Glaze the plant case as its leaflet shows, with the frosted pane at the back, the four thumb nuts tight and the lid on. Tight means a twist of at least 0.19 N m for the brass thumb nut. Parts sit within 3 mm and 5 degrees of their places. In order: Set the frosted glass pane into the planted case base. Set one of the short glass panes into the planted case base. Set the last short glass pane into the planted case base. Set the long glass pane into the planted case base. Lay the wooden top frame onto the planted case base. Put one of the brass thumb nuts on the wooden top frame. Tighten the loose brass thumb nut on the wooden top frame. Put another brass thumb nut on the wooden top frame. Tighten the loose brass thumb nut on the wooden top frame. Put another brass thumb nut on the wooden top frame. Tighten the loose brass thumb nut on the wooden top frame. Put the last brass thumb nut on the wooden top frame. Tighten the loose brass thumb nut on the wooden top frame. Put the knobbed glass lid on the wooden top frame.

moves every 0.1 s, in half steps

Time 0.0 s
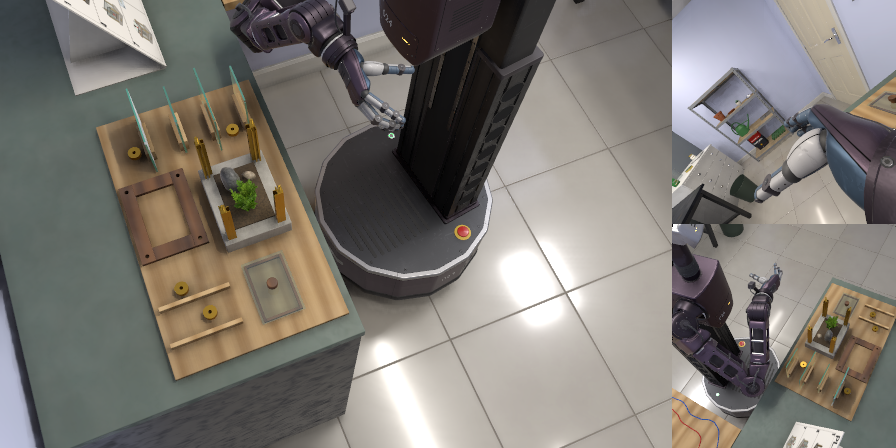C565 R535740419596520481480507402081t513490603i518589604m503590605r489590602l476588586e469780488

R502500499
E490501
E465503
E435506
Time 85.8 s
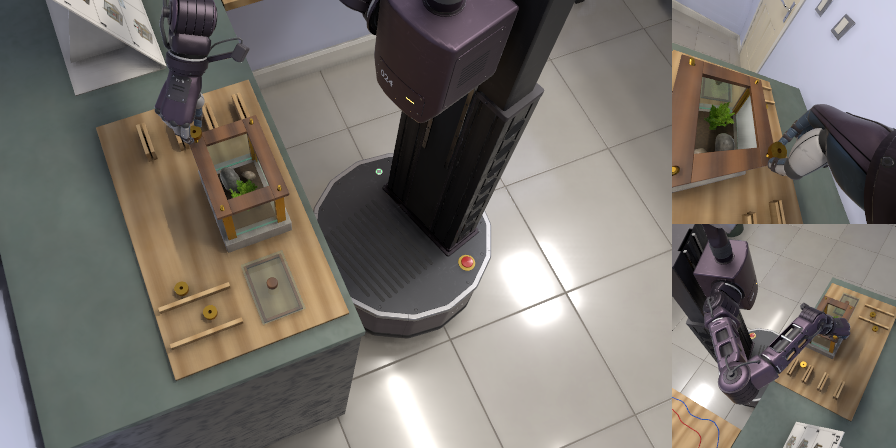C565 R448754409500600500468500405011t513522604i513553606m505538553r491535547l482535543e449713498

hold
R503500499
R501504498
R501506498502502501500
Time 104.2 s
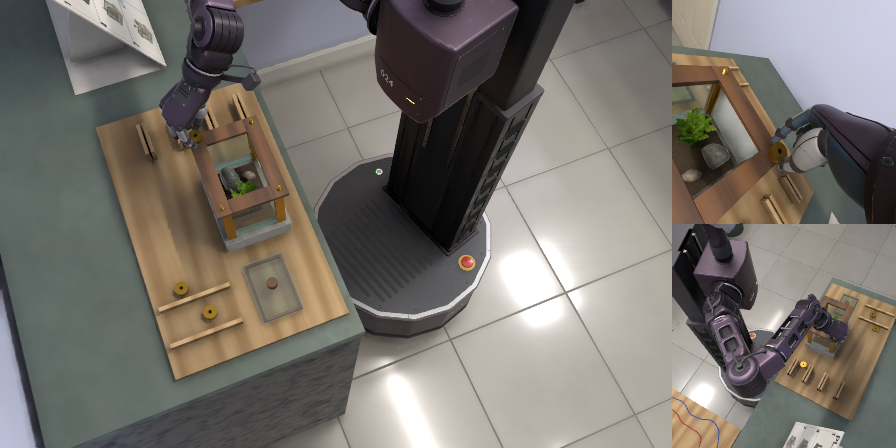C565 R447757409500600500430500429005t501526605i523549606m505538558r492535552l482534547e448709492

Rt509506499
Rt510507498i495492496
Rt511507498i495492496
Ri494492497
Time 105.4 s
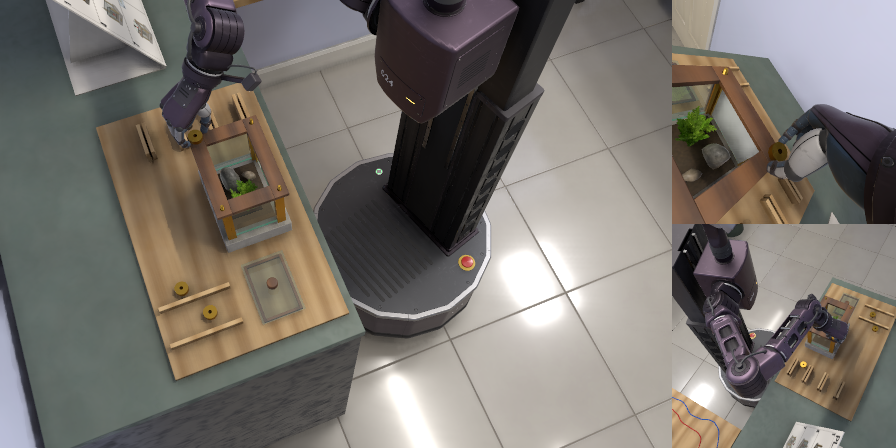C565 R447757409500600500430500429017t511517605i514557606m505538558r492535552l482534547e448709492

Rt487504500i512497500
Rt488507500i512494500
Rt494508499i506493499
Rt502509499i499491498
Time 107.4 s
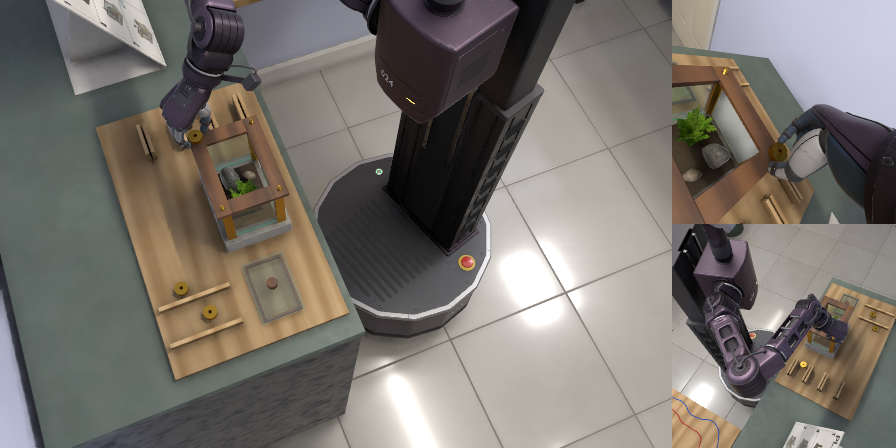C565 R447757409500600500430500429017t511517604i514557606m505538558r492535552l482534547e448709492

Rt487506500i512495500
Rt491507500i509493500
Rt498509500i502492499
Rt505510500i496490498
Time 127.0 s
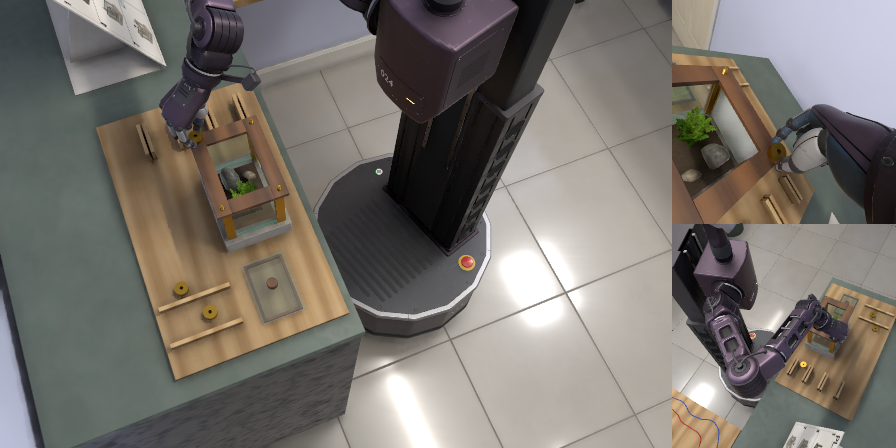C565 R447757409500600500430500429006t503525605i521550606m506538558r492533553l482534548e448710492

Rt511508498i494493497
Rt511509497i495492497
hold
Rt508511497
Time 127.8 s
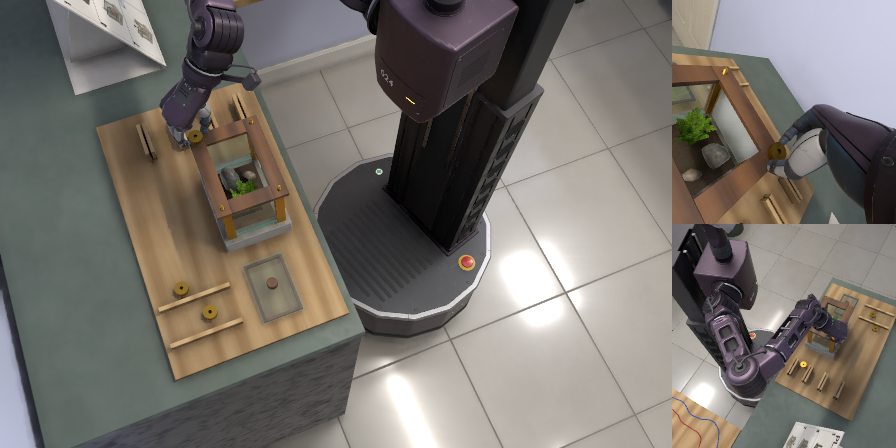C565 R447757409500600500430500429017t513518605i512557606m506538558r492533553l482534548e449709492

Rt488502500i511498500
Rt486506500i514494500
Rt490508500i510493500
Rt497509500i503492499
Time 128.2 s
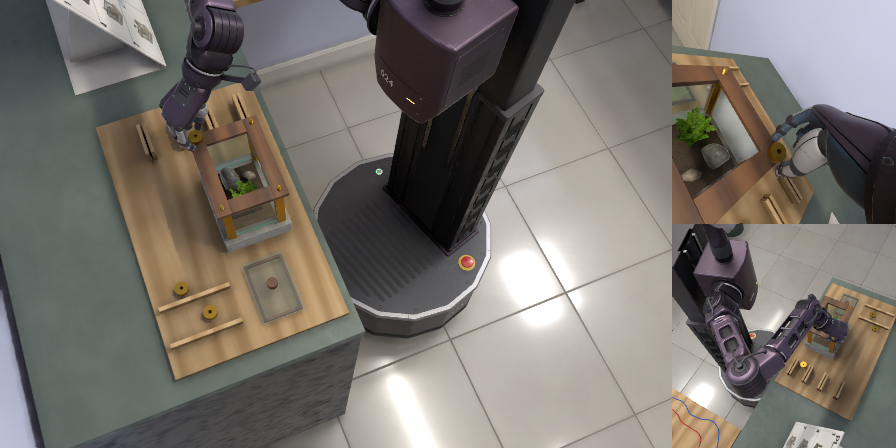C565 R447757409500600500430500429011t499522605i526553606m506538558r492533553l482534548e449709492

Rt505510499i496490498
Rt508511499i493489497
Rt509506500i494492498
Ri495493498
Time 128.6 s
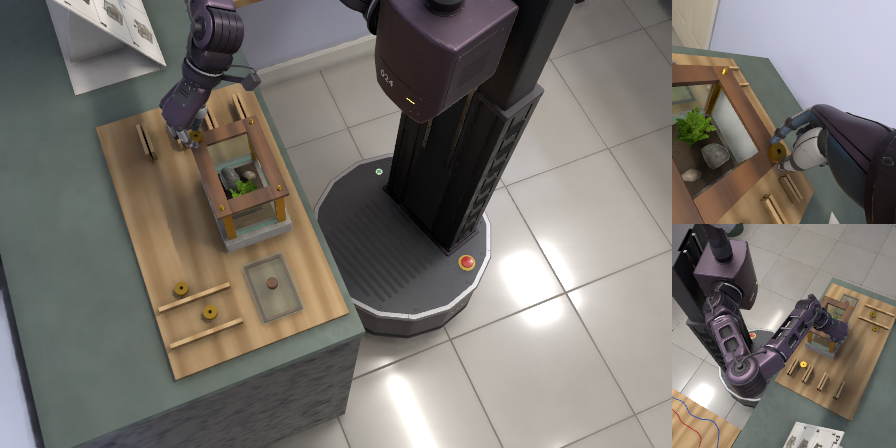C565 R447757409500600500430500429003t500527605i524548606m506538558r492533553l482534548e449709492

Rt509506499i495493497
Rt510506499i495493497
Rt511506498i495493496
Rt511508498i494493497
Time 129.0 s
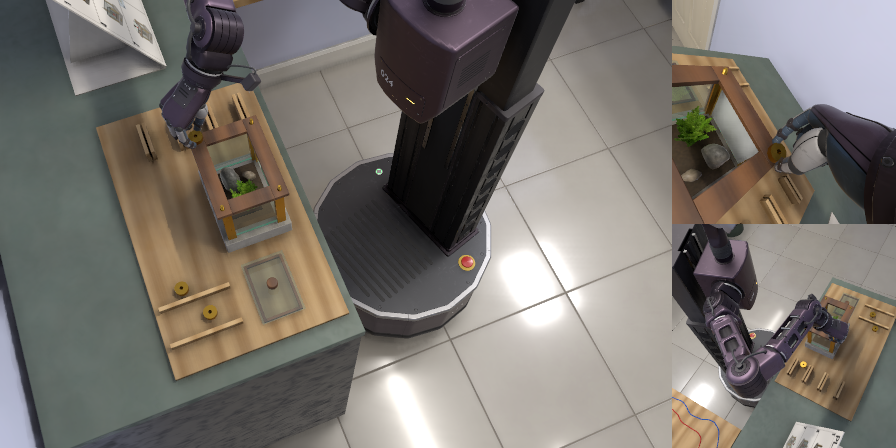C565 R447757409500600500430500429007t503524605i521550606m506538558r492533553l482534548e449710492

Rt511509498i494492497
Rt510510497
Rt509511497i498491497
Rt504500500i498501500
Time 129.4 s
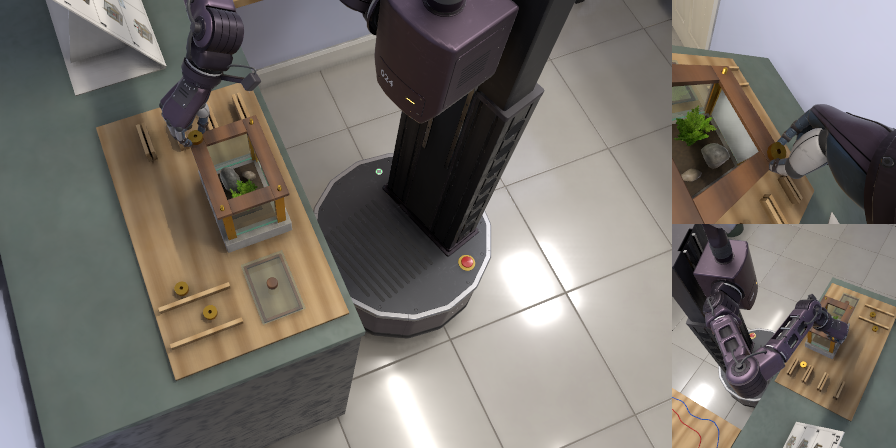C565 R447757409500600500430500429012t511521605i513552606m506538558r492533553l482534548e448710492

Rt503497500i499505500
Rt502496500i499505500
Rt498498500i503503500
Rt491500500i509500500
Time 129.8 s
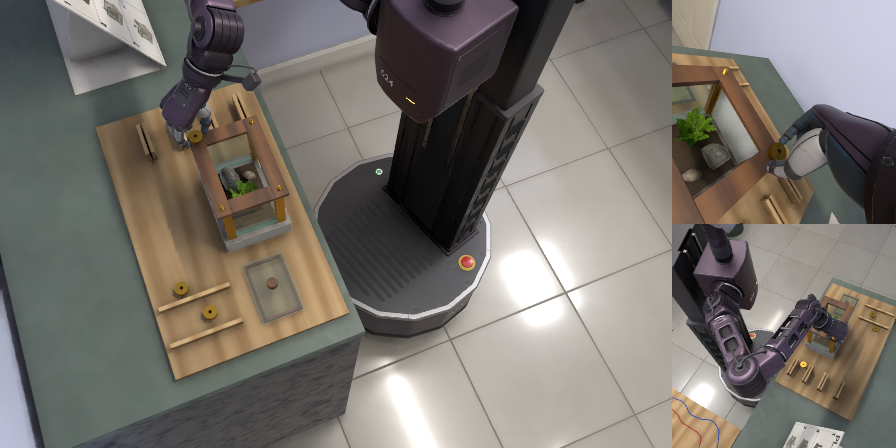C565 R447757409500600500430500429018t513517605i513557606m506538558r492533553l482534548e449709492

Rt486505500i513496500
Rt486507499i512494499
Rt494508499i506492499
Rt502510500i499491499
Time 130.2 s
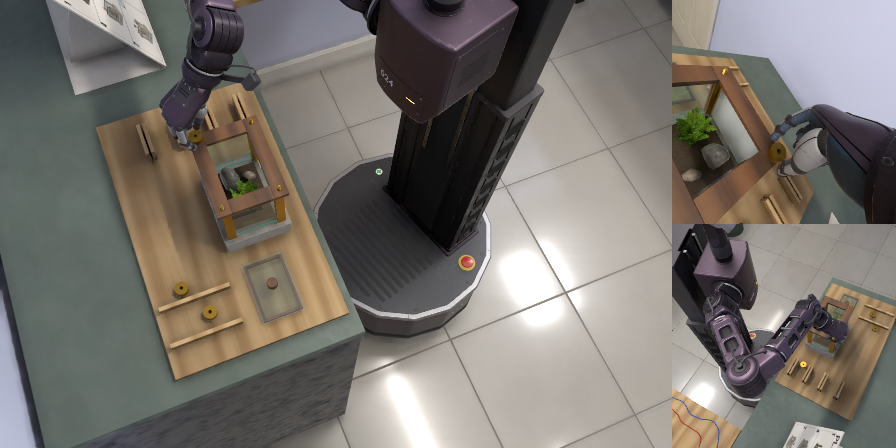C565 R447757409500600500430500429009t498523605i527551605m506538558r492533553l482534548e449709492

Rt508511500i494489498
Rt510507500i494491498
hold
Rt509506499i494493497
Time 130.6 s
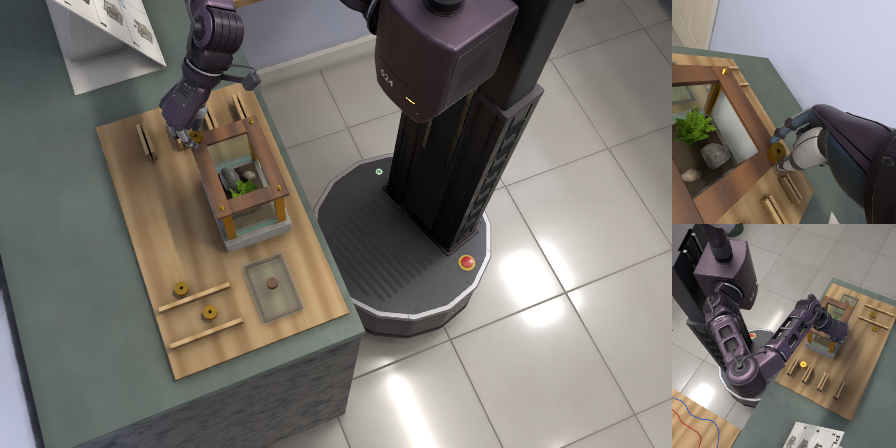C565 R447757409500600500430500429004t501526605i525548606m506538558r492533553l482534548e449709492

Rt509506499
Rt510507498i493493496
Rt511507498i494493496
Rt512508498i494492497
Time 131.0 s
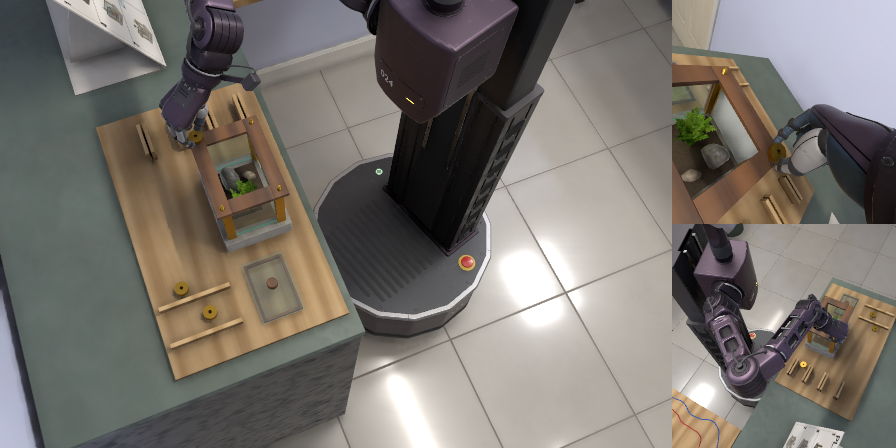C565 R447757409500600500430500429008t503524605i520551606m506538558r492533553l482534548e448710492

Rt511509498i495491497
hold
Rt505500500i498500500
Rt503498500i499503500
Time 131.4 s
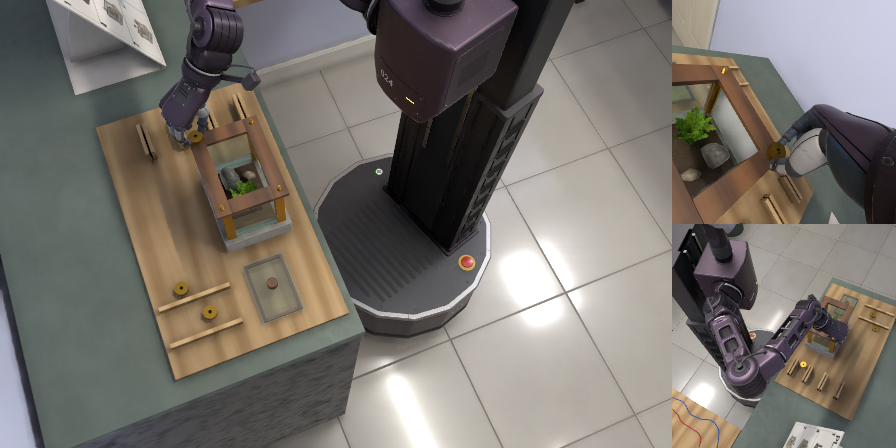C565 R447757409500600500430500429012t511521605i513553606m506538558r492533553l482534548e448710492

Rt503496500i499505500
Rt501497500i501504500
Rt494499500i506501500
Rt488503500i512497500
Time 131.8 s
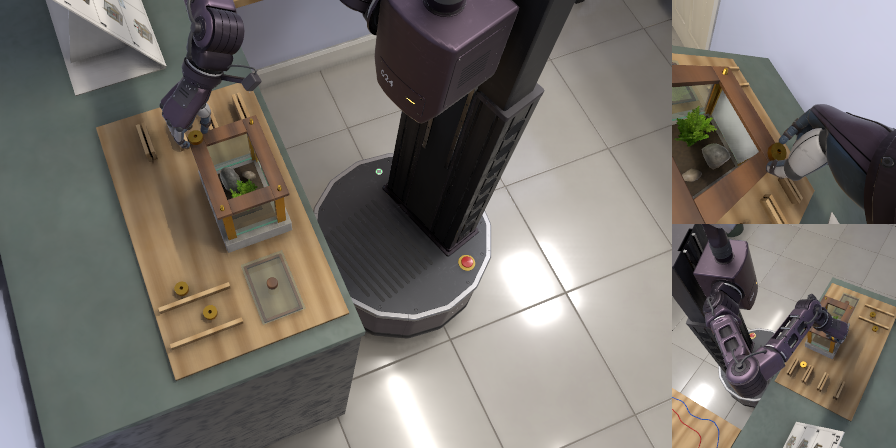C565 R447757409500600500430500429018t511517605i514558606m506538558r492533553l482534548e448709492

Rt485506500i513494500
Rt491508499i509493499
Rt499509500i502492499
Rt506510500i495490498
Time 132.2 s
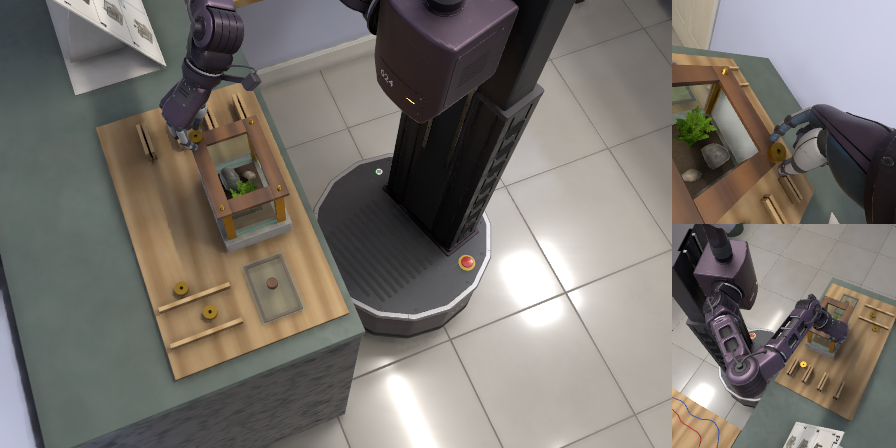C565 R447757409500600500430500429006t498525605i527550605m506538558r492533553l482534548e449709492

Rt508510499i493489497
Rt509506500i494492498
hold
Rt510505499i495493497
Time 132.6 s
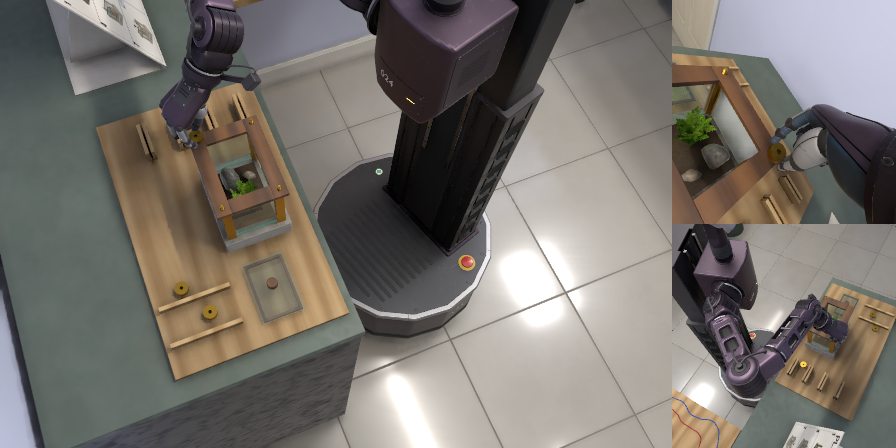C565 R447757409500600500430500429005t501526605i524549606m506538558r492533553l482534548e449709492

Rt510506498i494493496
Rt511507498i494493496
Rt510508498i494492497
Rt510509498i495491497
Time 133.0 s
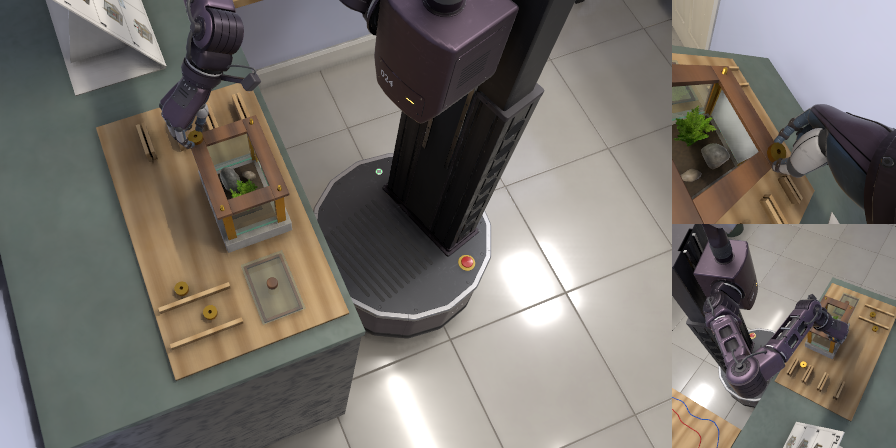C565 R447757409500600500430500429010t507523605i518552606m506538558r492533553l482534548e449710492

Rt509510497
hold
Rt503499500i499502500
Rt502496500i499505500
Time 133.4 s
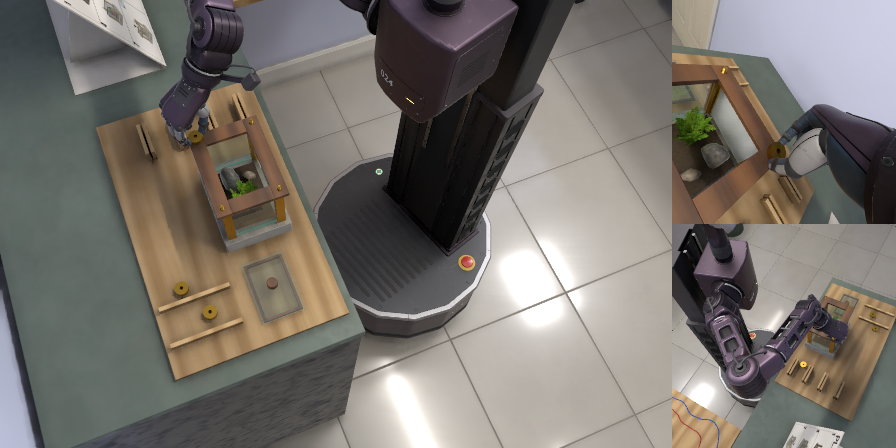C565 R447757409500600500430500429012t512521605i513553606m506538558r492533553l482534548e448710492

Rt501496500i499505500
Rt496497500i503503500
Rt489501500i509499500
Rt485505500i513495500
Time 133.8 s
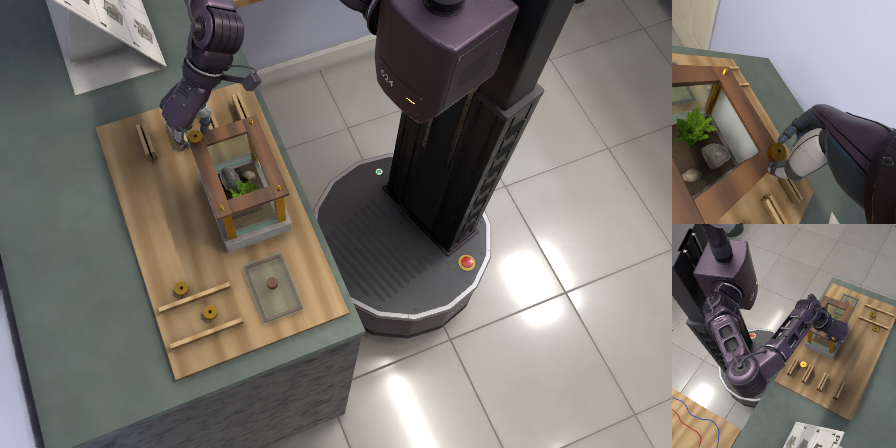C565 R447757409500600500430500429018t511517605i514557606m506538558r492533553l482534548e448709492

Rt487507500i511493500
Rt496509499i505492499
Rt504510499i498490498
Rt509511499i494489497
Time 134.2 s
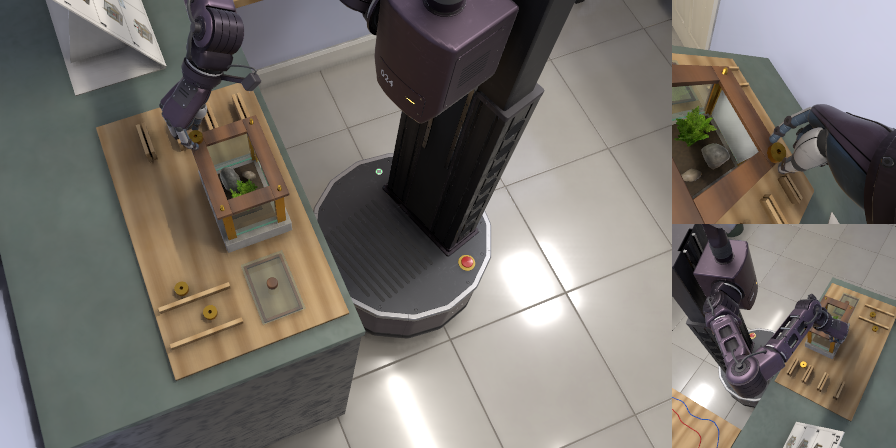C565 R447757409500600500430500429003t499527605i526548605m506538558r492533553l482534548e449709492

Rt509506500
Ri495493498
Rt509505500i495494498
Rt510505499i494494497
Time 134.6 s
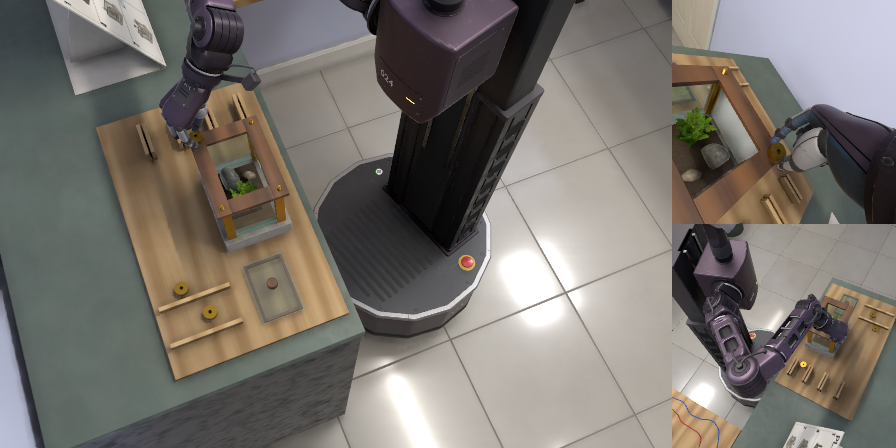C565 R447757409500600500430500429004t501527605i524548606m506538558r492533553l482534548e449709492

R503500499i493494497
Rt511507498
Rt511508498i495492497
Rt510509497i496491497
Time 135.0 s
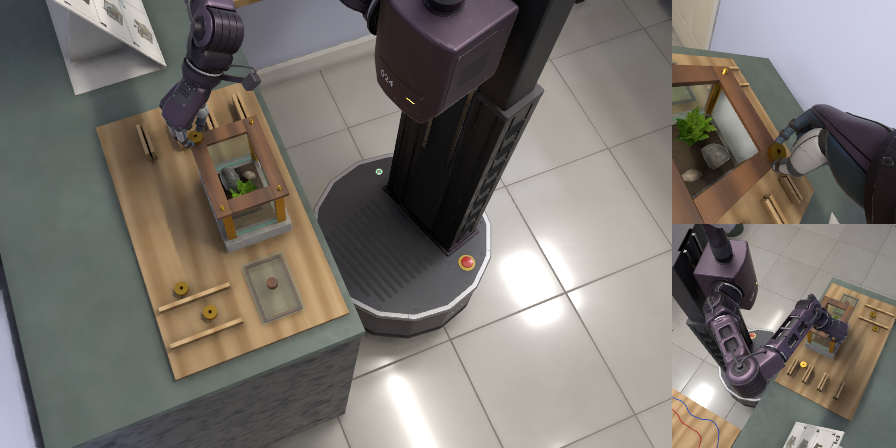C565 R447757409500600500430500429009t506523605i518551606m506538558r492533553l482534548e449710492

Rt509510497
Rt504500500i497501500
Rt503497500i499504500
Rt502496500i499505500
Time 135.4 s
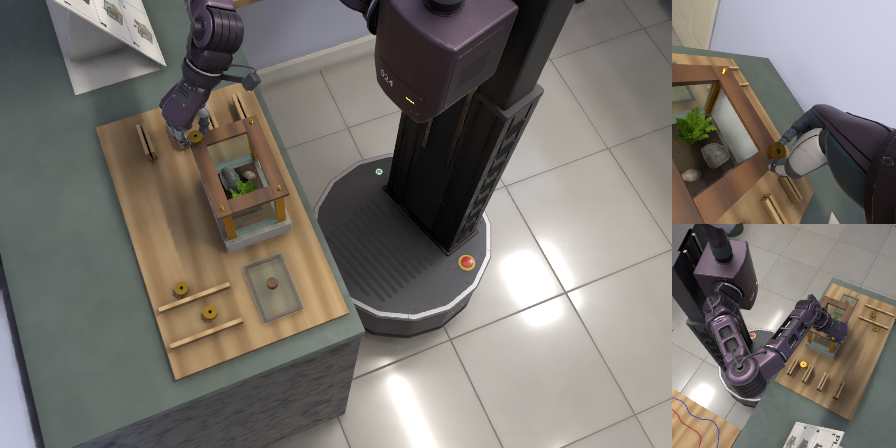C565 R447757409500600500430500429013t512520605i513554606m506538558r492533553l482534548e449710492

Rt498497500i501504500
Rt491499500i507501500
Rt486504500i512497500
Rt486507500i513493500
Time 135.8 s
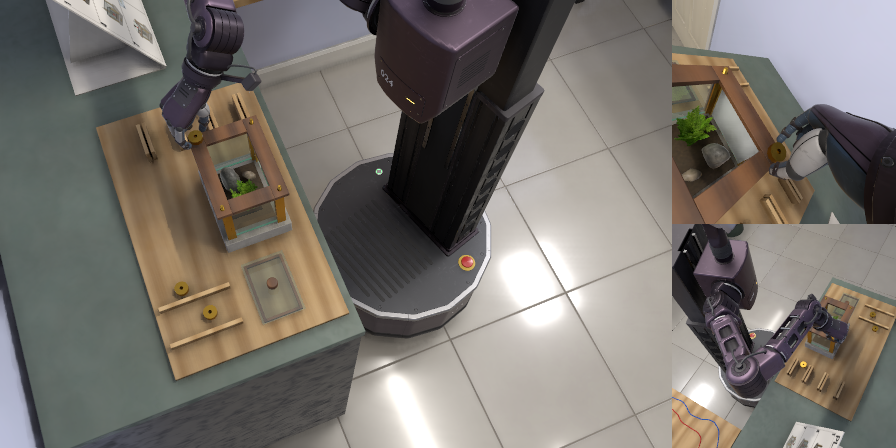C565 R447757409500600500430500429017t505518605i519556606m506538558r492533553l482534548e448710492

Rt493508499i508493499
Rt501509500i500491499
Rt507511500i495490498
Rt508510499i493489497
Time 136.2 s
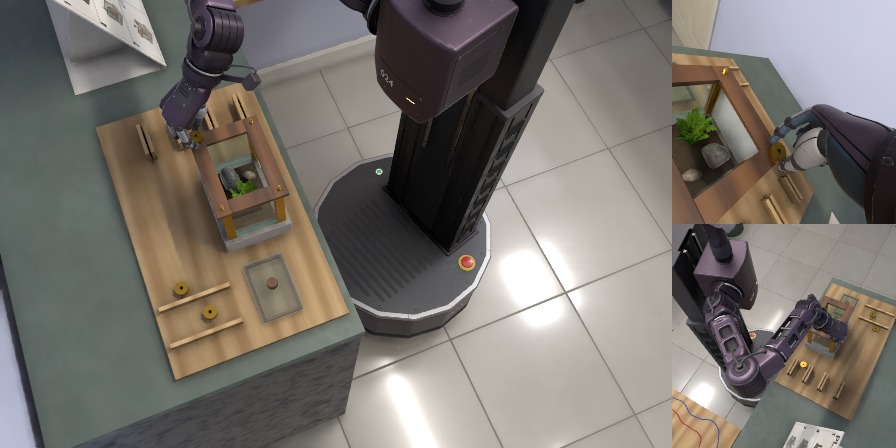C565 R447757409500600500430500429003t500527605i525548606m506538558r492533553l482534548e448710492

Rt509506500i495493498
Ri495493497
Rt509505499i495493497
Rt510506498i494493496
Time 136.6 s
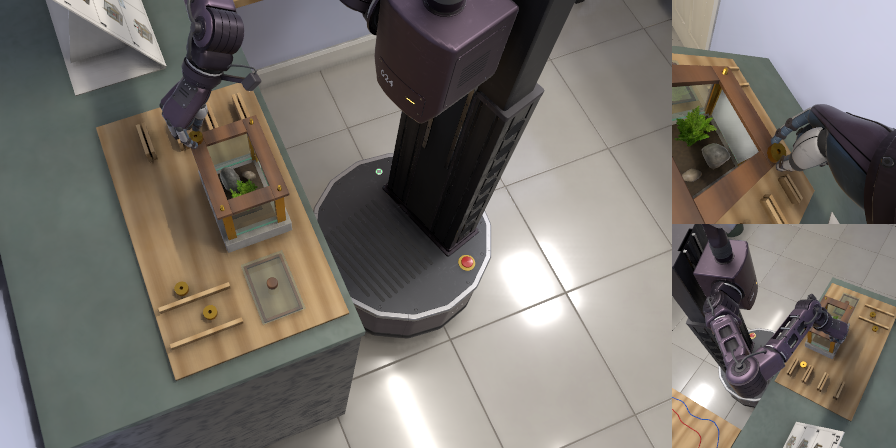C565 R447757409500600500430500429005t502526605i523549606m506538558r492533553l482534548e449710492

Rt511506498i494493497
Rt511508498i494493497
Rt510509498i495492497
Rt510510497
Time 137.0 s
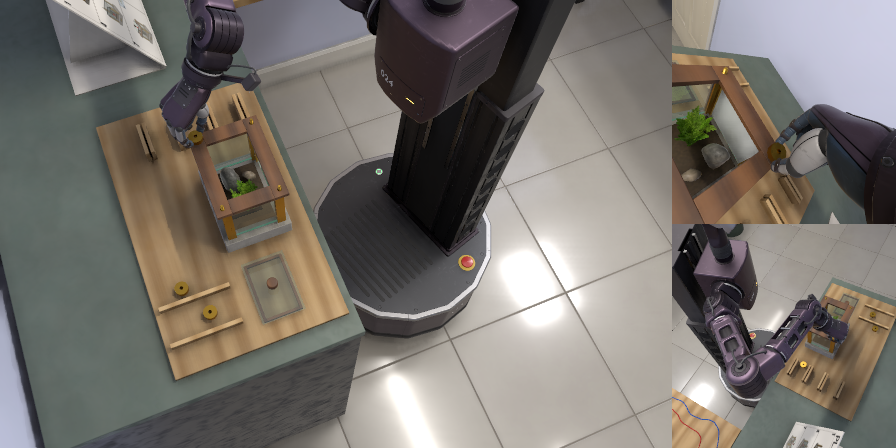C565 R447757409500600500430500429010t507522605i516552606m506538558r492533553l482534548e448710492

Rt508511497
Rt503508498i500493498
Rt502501499i500501499
Rt502496500i499505500
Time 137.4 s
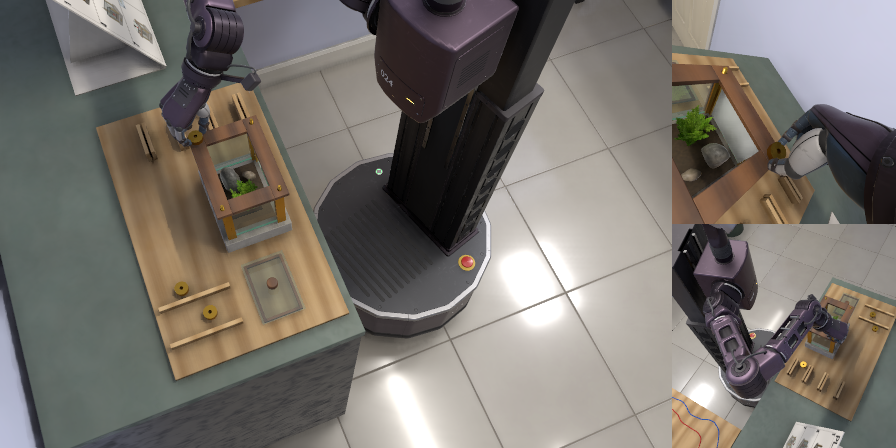C565 R447757409500600500430500429012t512520605i513553606m506538558r492533553l482534548e449710492

Rt502496500i499505500
Rt500497500
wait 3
Rt500501500i500501500m500500501r500500501
Rt500502500i501502500m499500502r500500502l500500501
hold
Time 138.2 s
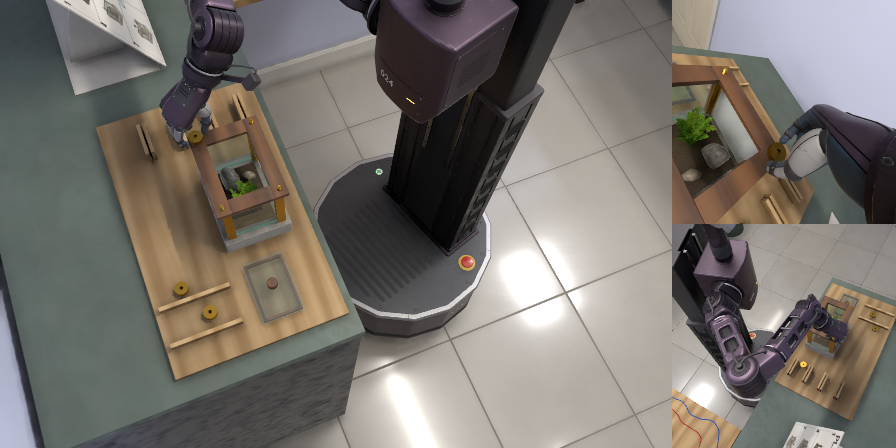C565 R447757409500600500430500429018t513518605i513559606m505538559r492533554l482534549e448710492

Ri500501500m500500502l500499502
R503500499
hold
Rm500499501
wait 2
Rt499506500i500494500m500500501
hold
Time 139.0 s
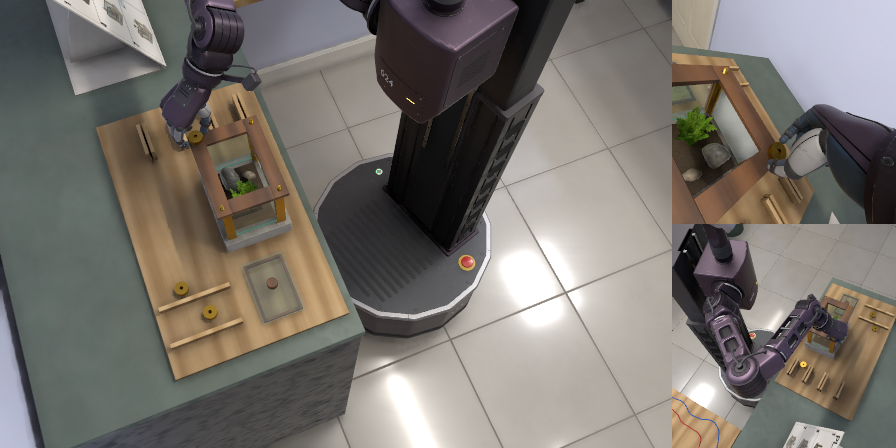C565 R447757409500600500430500429016t513520605i513559606m506537562r492533555l482533550e448710492

Rt499506500i500493500
Rt500500499i501493500
Rt500505499i500496499
Rt500510497i501492497m500500499r500500499l500500499
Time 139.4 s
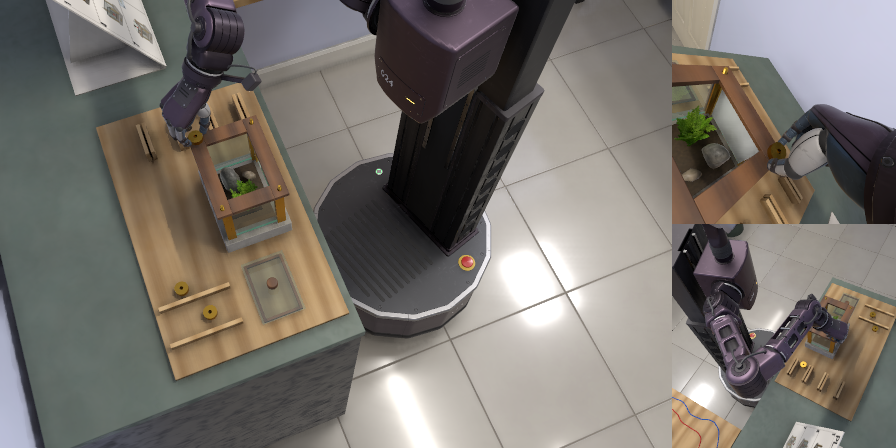C565 R447757409500600500430500429012t513521605i513553606m506537562r492533555l482533550e449710492

Rt501513497i502491497m500500497r500500497l501500498
R503500499
Rm500500497l501500498
Rm500500497r500500498l501500498
Rr500500498
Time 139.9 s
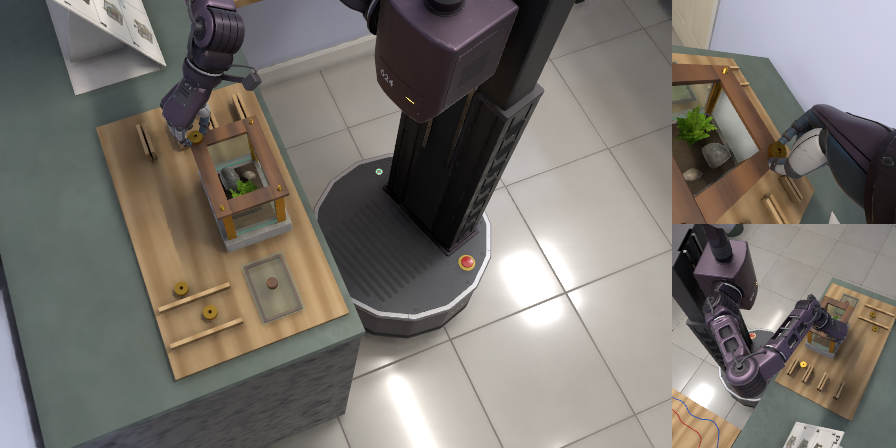C565 R447758409500600500430500429011t513522605i514554606m506537559r492533552l483533548e448710492

Rm500500497r500500498l500500498
hold
Ri501490497m500500498r499500498l500500498
Rm500500498
hold
Rm500500498r500501499l500501499
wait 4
Rm500501499r500501499l500501499
hold
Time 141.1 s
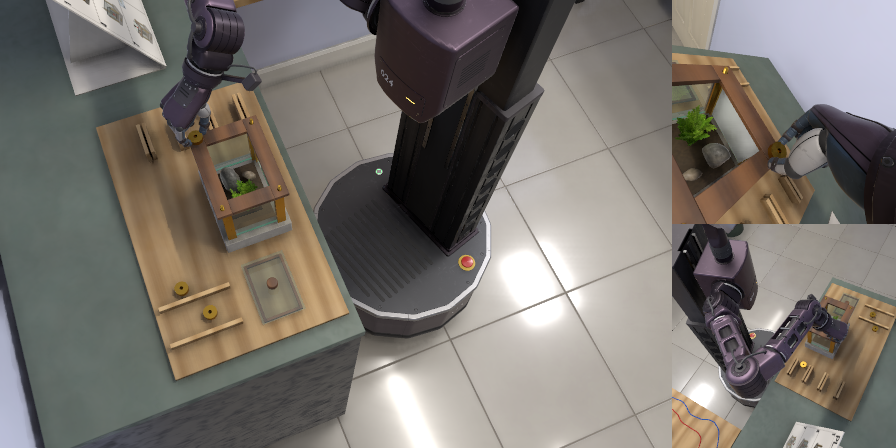C565 R448758409500600500430500429011t513522605i513553606m506538552r492535548l482534543e448710492

hold
Rt501505499i501495499m500499501r500499501l500499501
Rt500496500i500504500m500499502r500499502l500499502
Rt499495500i501505500m500499503r500499503
Rt494497500i505503500l501500502
Rt489502500i511499500m500500502r500500502
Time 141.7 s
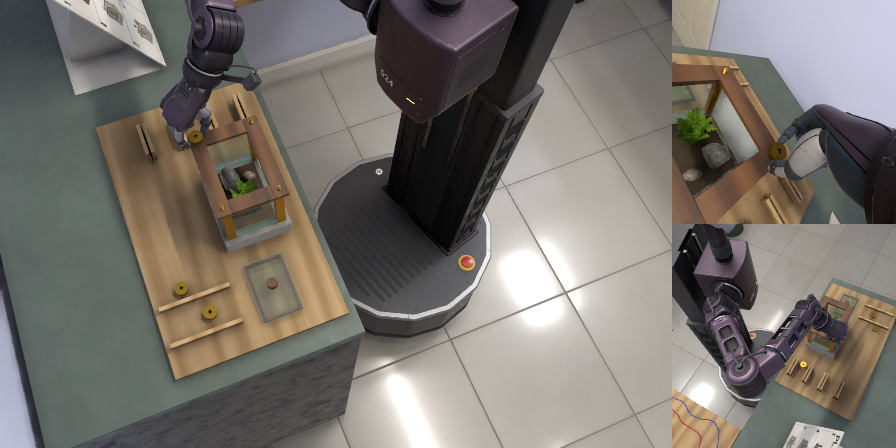C565 R447758409500600500430500429016t512518605i514557606m506537555r492534550l482534545e448710492

Rt487506500i513494500m500500502l501500502
Rt491508500i509493500r500500502
Rt497508500i502492499
Rt505510499i496490498m500500501
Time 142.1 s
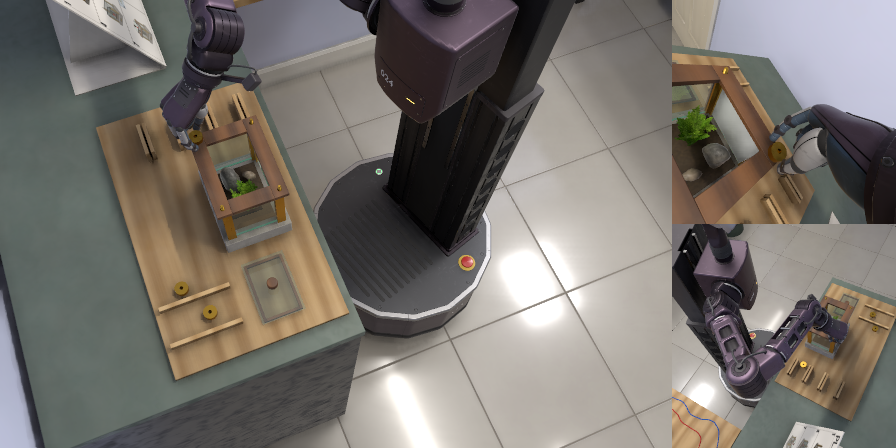C565 R447758409500600500430500429006t499525605i527550606m506537557r492534552l483534547e448710492

Rt508511499i493489497
Rt509506500i494492498l500500501
Rt509506500m500500501
Rt509506499i495493497r500500501
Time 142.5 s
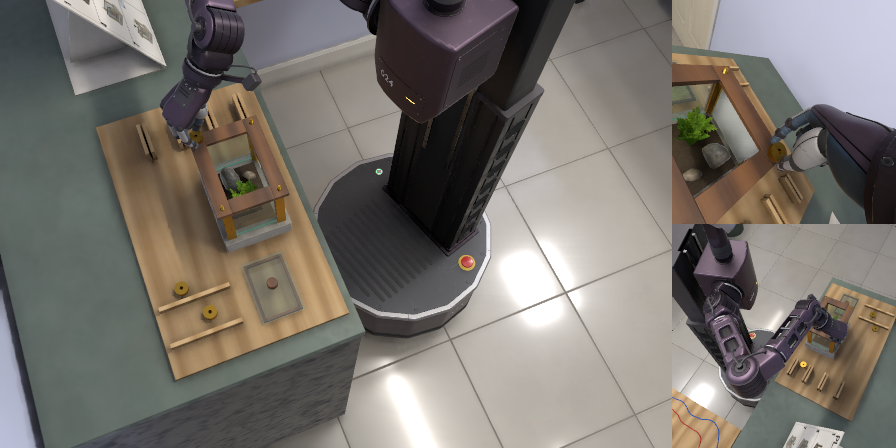C565 R447757409500600500430500429003t501527605i524549606m506537558r492534553l482533548e448710492

Rt510506499i494493497
Rt511507498
Rt511508498i494493497
Rt511509497i494492496
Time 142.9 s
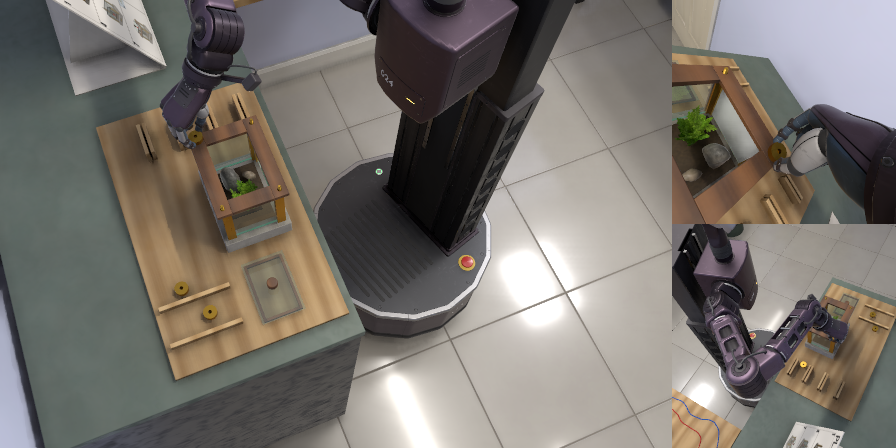C565 R447758409500600500430500429008t506523605i519552606m506537558r492534553l482534548e448710492

Rt510510497
Rt509511497
Rt504500500i498501500
Rt503497499i499504500
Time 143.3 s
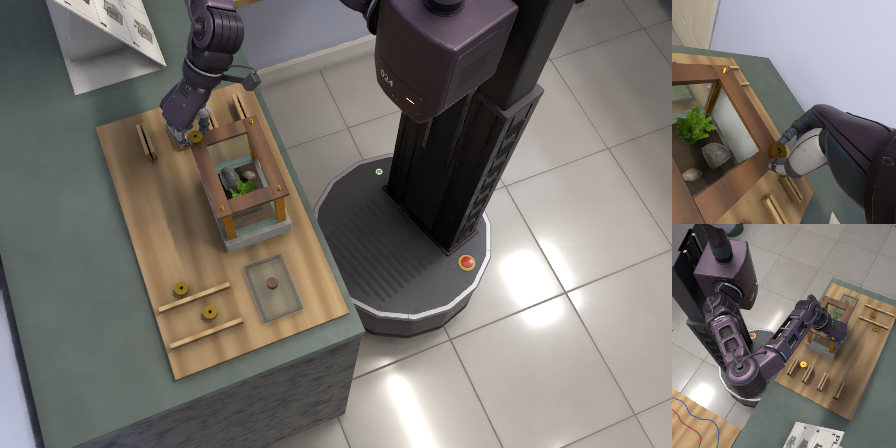C565 R447758409500600500430500429012t512521605i513554605m506537558r492534553l482534548e448710492

Rt502496499i499505500
Rt498498500i503503500
Rt491500500i509500500
Rt486505500i513495500
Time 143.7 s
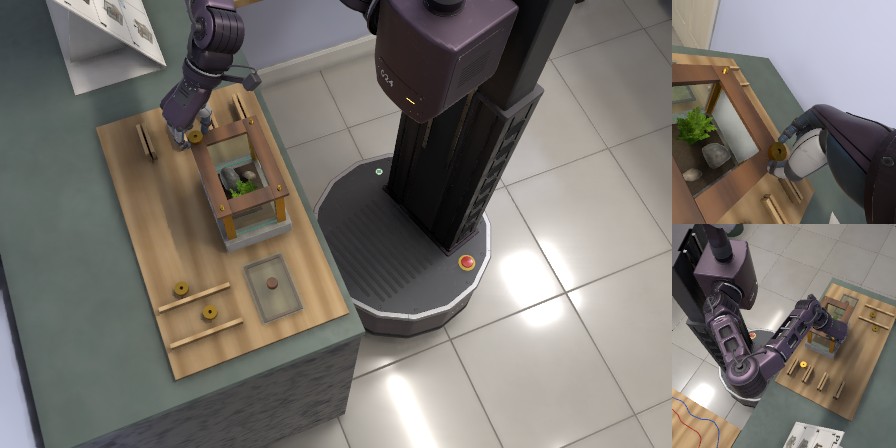C565 R447758409500600500430500429017t511518605i516558606m506537558r492534553l482534548e448710492

Rt486507500i512493500
Rt493508500i505493500
Rt502510500i499491499
Rt508511499i494489497
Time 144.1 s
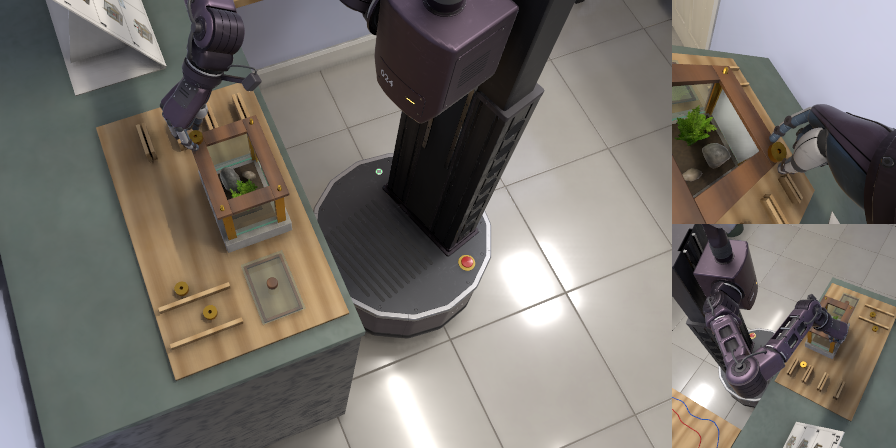C565 R447758409500600500430500429004t499526605i526549606m506537558r492534553l482534548e448710492

Rt510507500
Ri494492498
Rt509506499i494493497
Rt509507499i494493497
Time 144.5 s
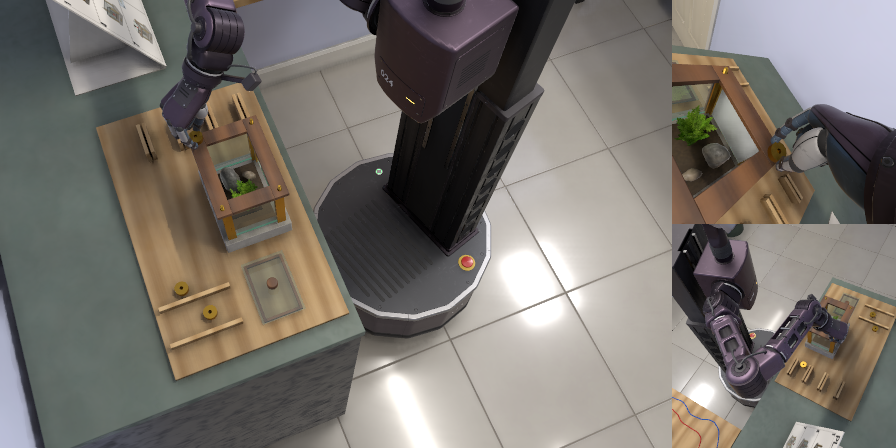C565 R447757409500600500430500429005t502526605i523550606m506537558r492534553l482534548e448710492

Rt510507498i494493496
Rt511508498i494492497
Rt511508498i494492497
Rt511510497i495491497
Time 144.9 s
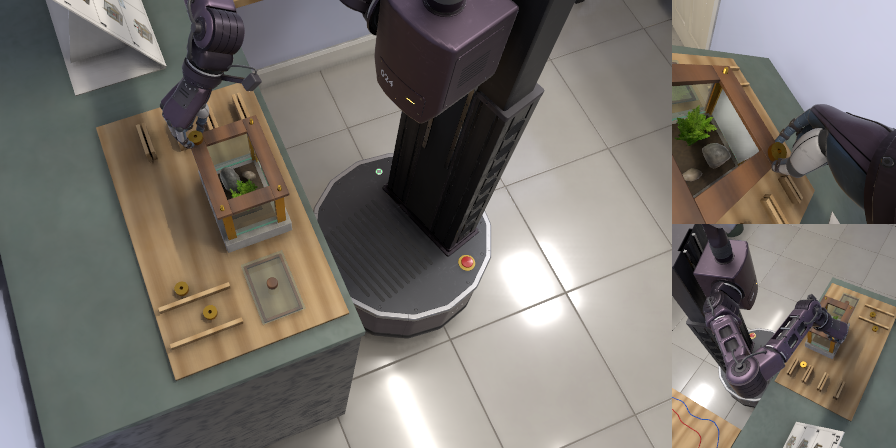C565 R447758409500600500430500429010t506522605i517553606m506537558r492534553l482534548e448710492

Rt510511497
Rt506500500i498500500
Rt504498500i499503500
Rt503496500i499505500
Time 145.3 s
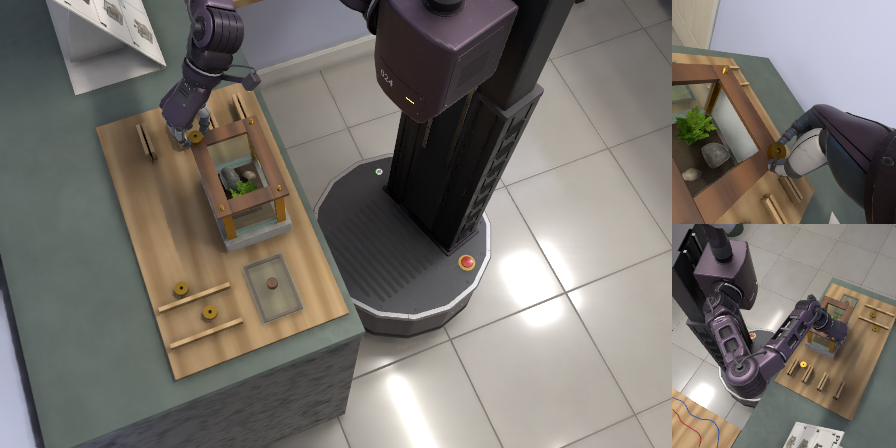C565 R447758409500600500430500429014t513520605i513556606m506537558r492534553l482534548e448710492

Rt500497499i501503499
Rt493499500i506501500
Rt487503500i512497500
Rt485507500i513494500
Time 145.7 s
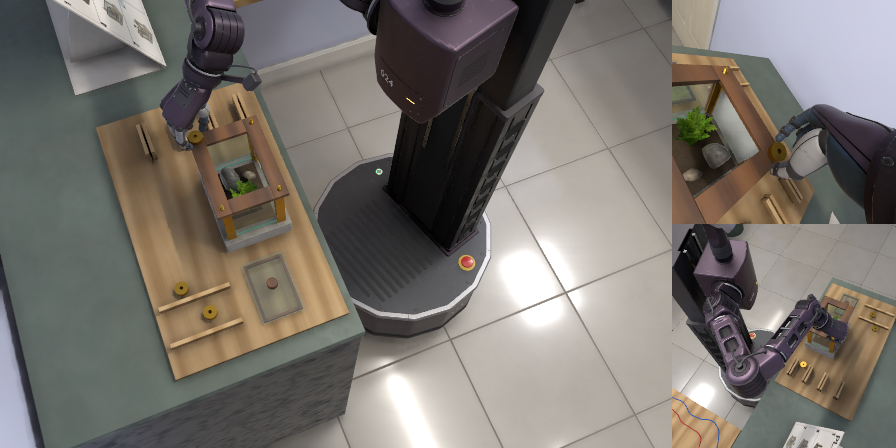C565 R447758409500600500430500429015t505519605i522556606m506537558r492534553l482534548e448710492

Rt491508500i509493500
Rt499509500i501492499
Rt506511499i495490498
Rt509511499i493489497
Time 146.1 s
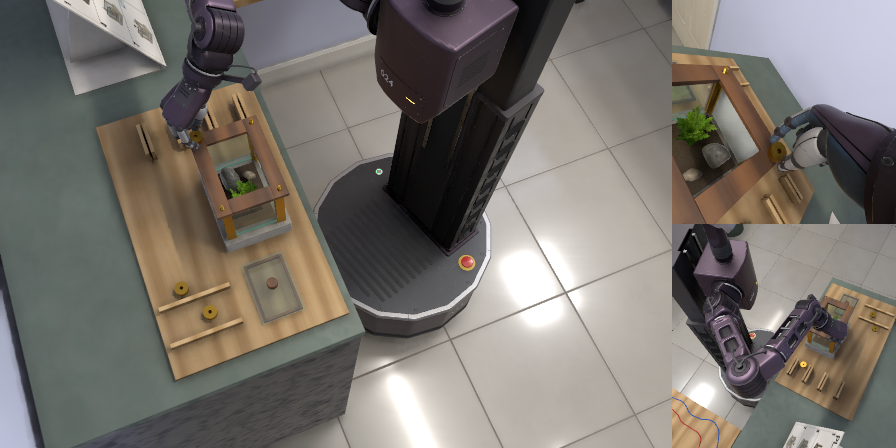C565 R447758409500600500430500429003t500527605i526549606m506537558r492534553l482534548e448710492

Rt510506499i495492497
Ri495492497
Rt510506499i494493497
Rt510507499i494493497
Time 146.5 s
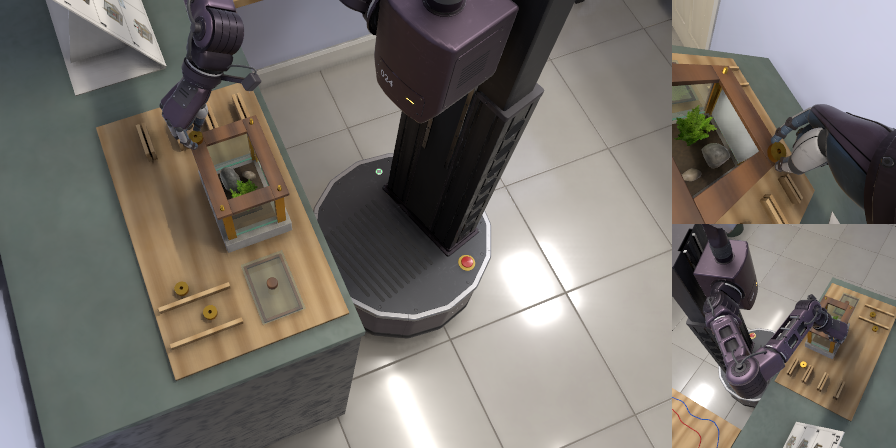C565 R447758409500600500430500429005t503525605i524550606m506537558r492534553l482534548e448710492

Rt510507498i493493497
Rt510508497
Rt510509497i494491497
Rt509510497
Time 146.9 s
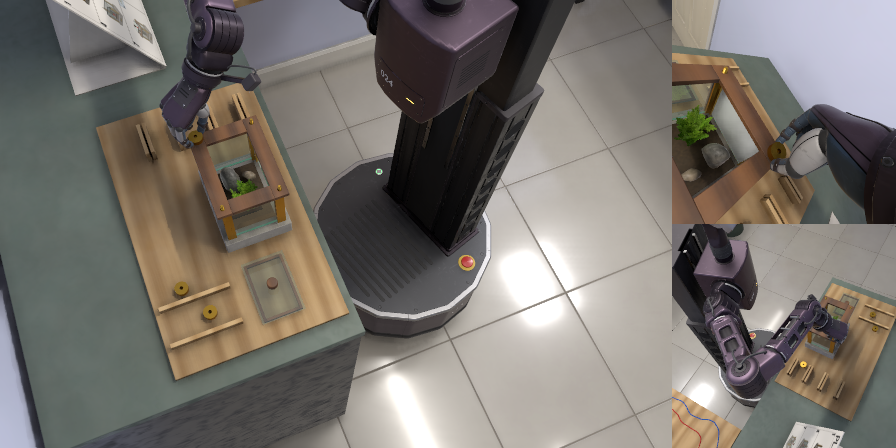C565 R447758409500600500430500429010t510522605i515553606m506537558r492534553l482534548e448710492

hold
Rt503499500i498502500
Rt502496500i499505500
Rt501496500
